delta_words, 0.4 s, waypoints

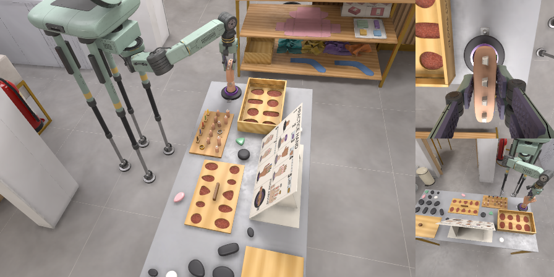R 23 936 1297, 0 100 0, -97 0 23, 28. Base. Camera 1125, -7 75 65, 100 10 0

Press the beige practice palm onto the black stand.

R down 9 away 2 tipaway 0 close 13 B500500500
